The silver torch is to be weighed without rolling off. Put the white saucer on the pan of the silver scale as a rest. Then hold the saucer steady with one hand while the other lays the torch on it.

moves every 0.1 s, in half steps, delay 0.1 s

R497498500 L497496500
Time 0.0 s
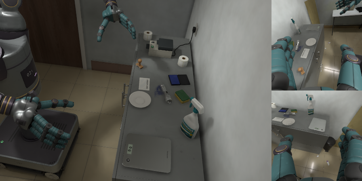C546 R441727412591542503508489401202t500381732i537616735m500616735r463616735e341583392 L492715584520538410402517486202t500620732i537383734m500383734r463383734e407595648

Li500497499r500497499
Li500483493r500483493
R497496500 Li500472487r500472487
Li500463478r500463478
hold
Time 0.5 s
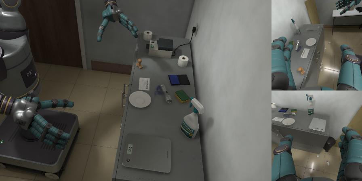C546 R441727412591542502508489401202t500381732i537616735m500616735r463616735e341583392 L492715584520538410402517486202t500620732i537361725m500383734r463361725e407595648

Li500481485r500481485
hold
hold
L499498499t500499500m500501500
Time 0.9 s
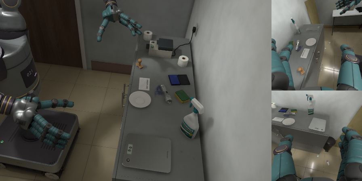C546 R441727412591542502508489401202t500381732i537616735m500616735r463616735e341583392 L492715584520538410402517486202t500620732i537337708m500383734r463337708e407595648

L505506485501494501500t500494500m500506500
L515514468504488504500t500489500m500512500
L523524448505480509500t500489500m500512500
R499498499 L529530434508474512500t500490500m500504500
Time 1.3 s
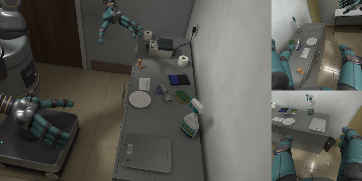C546 R441727412591542502508489401202t500381732i537616735m500616735r463616735e340583392 L495718579524539411403515480190t500611732i537336707m500393735r463336707e408595647

L534536424511470512500m500504500
L537536424511466512500t500503501i500501501m500504501r500501501
L536536423511466512500t500504500i500499500m500501500r500499500
L534536424511466512500t500498499m500501499
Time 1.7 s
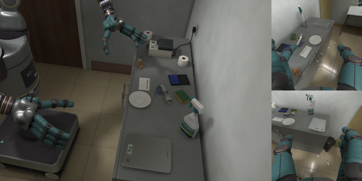C546 R441727412591542502508489401202t500381732i537616735m500616735r463616735e341583392 L503727564538547420409507460181t500607733i537337707m500399735r463337707e410593643

L537538424512466513500t500498499i500501501m500502500r500501501
L536538426512468513500t500495500i500506505m500508501r500506505
L531534432511472512500t500500499i500501500m500501500r500501500
L526528439509474510500t500497501i500501501m500504501r500501501
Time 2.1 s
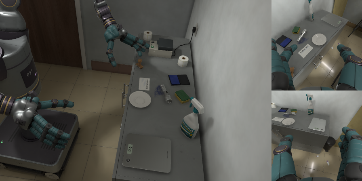C546 R441727412591542502508489401202t500381732i537616735m500616735r463616735e341583392 L512736549550556434420501441174t500605732i537339709m500403735r463339709e415594637

L523528445508476509500t500499499i500496497m500496499r500496497
L526528445509476508500t500499500
L527530446509476508500
L529528445509478508500
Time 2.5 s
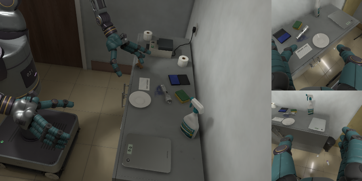C546 R441727412591542502508489401202t500381732i537616735m500616735r463616735e341583392 L518743537555563446431499428175t500603732i537336707m500400735r463336707e423594624

L529530445509478508500
L529532445509476508500e535498359
L526530448509476508500
L524526458508480506500
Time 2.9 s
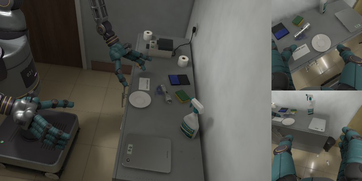C546 R441727412591542502508489401202t500381732i537616735m500616735r463616735e341583392 L524752526558569458443498418176t500603732i537336707m500400734r463336707e431593599

L521526463507484505500e511506365
L520526466507484505500e505508349
L521530460507484505500e496514330
L524538455507482505500e491530315
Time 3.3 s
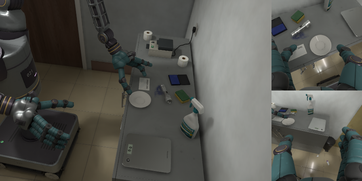C546 R441727412591542502507489401202t500381732i537616735m500616735r463616735e340583392 L529758518559573466453497412176t500603732i537336707m500399734r463336707e434595575

L525548453508482503500e486548312
L525550459507484502500e484556335
L517552468507486502500e487562367
L511544482e490556402
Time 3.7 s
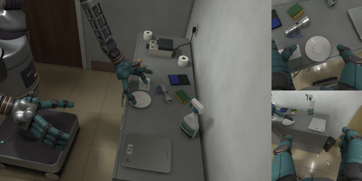C546 R441728412591542502508489401202t500381732i537616735m500616735r463616735e341583392 L534770509558577475463498407176t500603732i537336707m500399734r463336707e433602544

L503534492503496497500e492546427
L500516497e493530453
R498496504
hold
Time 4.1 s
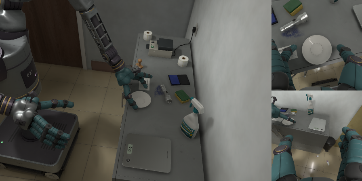C546 R441727412591542502508489401202t500381732i537616735m500616735r463616735e340583393 L535777507559578478465499406176t500603732i537336707m500399734r463336707e432610531

hold
hold
R499496501
hold
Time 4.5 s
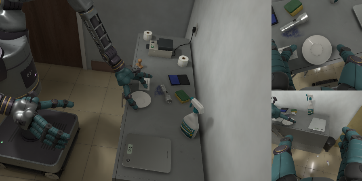C546 R441727412591542502508489401202t500381732i537616735m500616735r463616735e340583393 L535777507559578478465500406176t500603732i537336707m500399734r463336707e432611529

L497494505
hold
L498494504
hold
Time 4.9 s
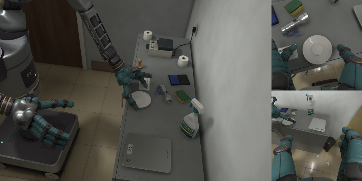C546 R441727412591542503508489401202t500381732i537616735m500616735r463616735e340583393 L535776507559577478465500406176t500603732i537336707m500399734r463336707e432610530

hold
Lt500497500m500503500
L499500501t500494500m500505500
L497504503t500495500m500505500e502514487
L497506503m500504500e500516482
L497506503t500498500e498518480
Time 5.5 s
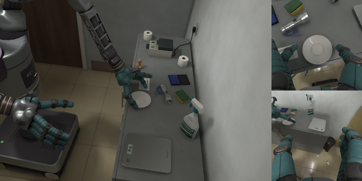C546 R441727412591542503508489401202t500381732i537616735m500616735r463616735e340583392 L535777507559578478465500406167t500599732i537336707m500404734r463336707e432611529

L497506503e498518483
R498496504 L497506503i500501501m500506501r500501501e497516481
L499504501i500500499m500501500r500500499e497516481
L499506501t500499500i500501500m500505501r500501500e498516483
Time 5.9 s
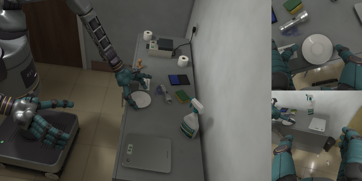C546 R441727412591542502508489401202t500381732i537616735m500616735r463616735e340583392 L535779507559578478465500406162t500597732i537336707m500407735r463336707e431613525

L499506501i500498498m500498500r500498498e498518483
L497506503i500496496r500496496e497518479
L497506503i500496496r500496496e497520479
L500504503i500494494r500494494e497518481
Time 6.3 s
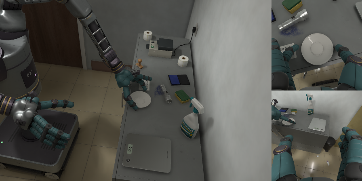C546 R441727412591542502508489401202t500381732i537616735m500616735r463616735e341583392 L534781507559578478465500406160t500596732i537340711m500408735r463340711e430616522

L499506501t500501500i500496496r500496496e498520483
L499506501i500496496r500496496e497520481
L499506501i500496496r500496496e496520480
L497506503i500496496r500496496e497520481
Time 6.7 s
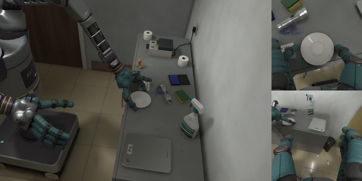C546 R441727412591542502508489401202t500381732i537616735m500616735r463616735e341583392 L535783507559578478465500406161t500596732i537343713m500407735r463343713e429618519

L497504503i500496496r500496496e498516486
L497506503i500496496r500494495
L499508501i500495496r500492494
L499494501r500492493
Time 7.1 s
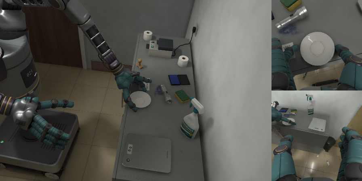C546 R441727412591542502508489401202t500381732i537616735m500616735r463616735e341583392 L535785507559578479465501406162t500597732i537347716m500407735r463344714e428621516

L498494504r500494494
Li500494494r500492491
Li500494494r500495495
Li500494494r500494495
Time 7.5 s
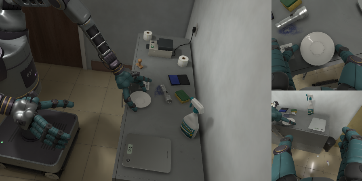C546 R441727412591542503508489401202t500381732i537616735m500616735r463616735e341583392 L535785507559578478465500406162t500597732i537341712m500407735r463339710e428620516

Li500496496
Lt500495500i500493494m500504500r500498498
L499498501t500489500m500510500
Lt500489500m500511500
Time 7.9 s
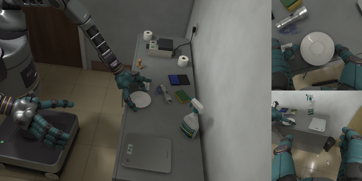C546 R441727412591542502508489401202t500381732i537616735m500616735r463616735e341583392 L535784507559577478465500406160t500596732i537343713m500408735r463335706e428620516

Lt500491500m500511500
Lt500504500m500501500
Lt500500501i500503502m500508501r500505504
Lt500494501i500508507m500515501r500510508
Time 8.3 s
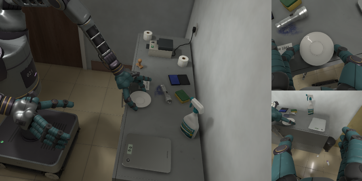C546 R441727412591542503508489401202t500381732i537616735m500616735r463616735e341583392 L535785507559577478465500406146t500589732i537336707m500415735r463336707e428621516

Lt500490501i500510508m500517500r500510508
Lt500489501i500510508m500515500r500510508
L497498500t500485501i500510508m500518500r500510508
Li500510507m500518500r500510507
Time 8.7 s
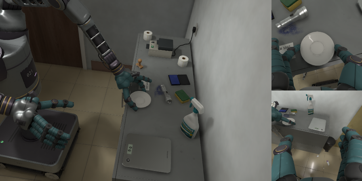C546 R441727412591542502508489401202t500381732i537616735m500616735r463616735e341583392 L535784507559578479465500406143t500591732i537346715m500419735r463344714e428621516

Li500511507r500510507
Li500509506m500519500r500511507
Li500510506r500511507
Li500509505r500511507
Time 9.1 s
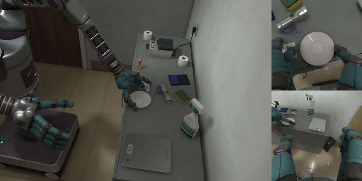C546 R441727412591542502508489401202t500381732i537616735m500616735r463616735e341583392 L534784507560578480465502406143t500590732i537358723m500419735r463350718e427621514

Li500506503r500511507
Li500505502r500511507
L497500500i500505502r500511507
L497496500
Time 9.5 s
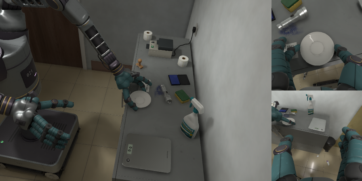C546 R441727412591542502508489401202t500381732i537616735m500616735r463616735e341583392 L535784507560578480465503406143t500590732i537368729m500419735r463355721e427621514

L497488500i500505502r500511506e505496509
L499476499i500505502r500511506e500490506
L501464492r500511506e498480510
L504450478496502501500t500487501r500511505e496466517
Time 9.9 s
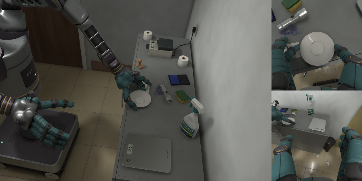C546 R441727412591542502508489401202t500381732i537616735m500616735r463616735e341583392 L534782507560578480465502406142t500589732i537374731m500419735r463365727e426619513

L507442456499504501500e495462518
L513446433500506500500
L516454416500508500500
R499496501 L517464405500510500500
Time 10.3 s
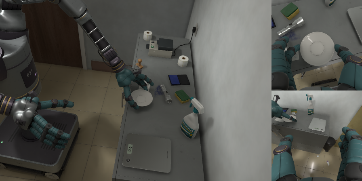C546 R441727412591542503508489401202t500381732i537616735m500616735r463616735e341583392 L536772498559578477463500407142t500589732i537376732m500419735r463375731e423612514

L518472406499510499500
L517480405497510500500
L517484405497510500500
L519486403497510500500
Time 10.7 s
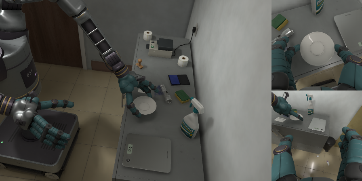C546 R441727412591542502508489401202t500381732i537616735m500616735r463616735e341583392 L540767477557578474457501410142t500589732i537376732m500419735r463375732e424611515

L514488402497510500500
L516490403496512498500
L517492402496512498500
L517498402496510498500e536562519
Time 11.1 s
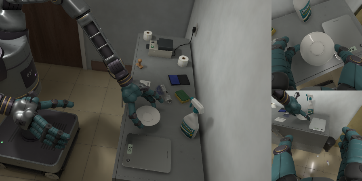C546 R441727412591542502508489401202t500381732i537616735m500616735r463616735e341583392 L544765456555578470451501413142t500589732i537376732m500419735r463375732e429617519

L517500402496510498500e535574512
L514504402496512498500e531584508
L516506406496512498500e526594499
L515512412496510498500e520606493
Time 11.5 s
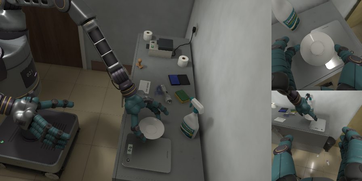C546 R441727412591542502508489401202t500381732i537616735m500616735r463616735e341583392 L548766437553579468446501416142t500589732i537376732m500419735r463375732e435630522

L515518420495508497500e511610482
L511526437495506497500
L506530455
L502528475495504497500
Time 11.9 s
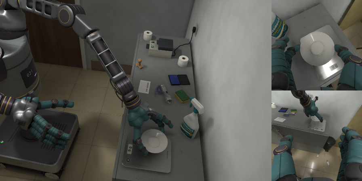C546 R441727412591542502508489401202t500381732i537616735m500616735r463616735e341583392 L552770417550579465441501419142t500589732i537376732m500419735r463375732e437651519

L498524489
L497512497
R498496504
hold
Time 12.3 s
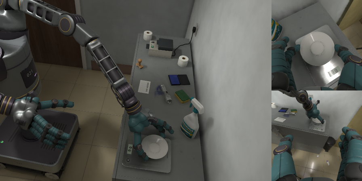C546 R441727412591542502508489401202t500381732i537616735m500616735r463616735e341583392 L553776413550578463440500420142t500589732i537376732m500419735r463375732e437660517

hold
hold
R499496501
hold
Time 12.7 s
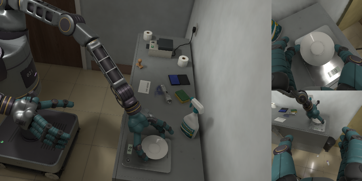C546 R441727412591542502508489401202t500381732i537616735m500616735r463616735e341583392 L553776413550578462439500421142t500589732i537376732m500419735r463375732e437660517

L496492504
L496492504
hold
hold
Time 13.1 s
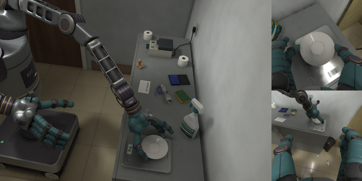C546 R441727412591542503508489401202t500381732i537616735m500616735r463616735e341583392 L553775413550578462439500420142t500589732i537376732m500419735r463375732e437659517

hold
L494498502
L491500502
L491504502
L493502501
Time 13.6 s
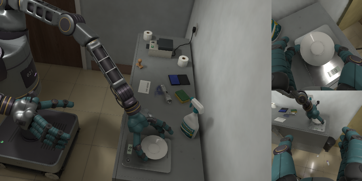C546 R441727412591542503508489401202t500381732i537616735m500616735r463616735e341583392 L552776413550578462439500420142t500589732i537376732m500419735r463375732e437659517

L493504501
L494502502
L496504504
L496504504
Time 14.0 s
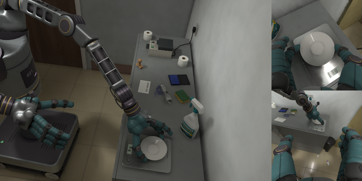C546 R441727412591542502508489401202t500381732i537616735m500616735r463616735e341583392 L552778413550578462439500420142t500589732i537376732m500419735r463375732e436661517

L496504504
L497502503
L496504504
L496494504
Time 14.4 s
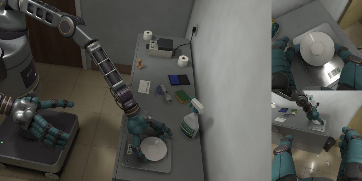C546 R441727412591542502508489401202t500381732i537616735m500616735r463616735e341583392 L552780413550578462439500421142t500589732i537376732m500419735r463375732e436662517

hold
hold
hold
hold
